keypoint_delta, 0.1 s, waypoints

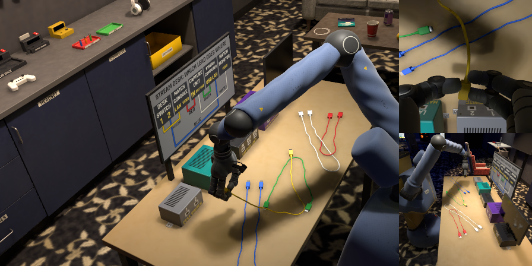R -43 1092 1188, -1 100 2, -61 1 -80, 8, tips 0 -17 158, 15 12 159, -15 14 160. Base. Camera 2022, -7 57 82, 99 13 0

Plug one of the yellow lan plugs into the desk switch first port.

R423567463492500494506499503t500514491i500490495m500486493 B500501500
